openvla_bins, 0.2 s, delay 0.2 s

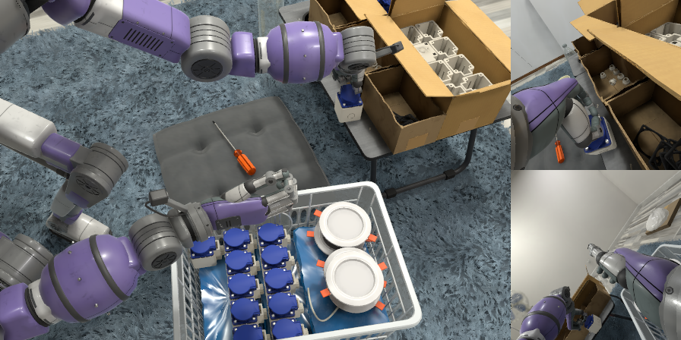R 18 -10 812, 41 -76 51, 91 31 -27, 0, tips 65 96 79, 23 80 105, 5 84 111, -13 78 106. L 232 -195 1140, 25 61 76, 25 71 -65, 0, tips 18 -37 107, 19 -52 108, 6 -43 68, -10 -41 60. Camera 1166, -4 -58 -82

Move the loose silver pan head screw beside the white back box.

128 128 128 128 128 128 0 128 128 128 128 128 128 128 128 128 128 128 128 128 128 128 128 128 128 6 128 131 128 128 124 128 128 128 128 128 128 129
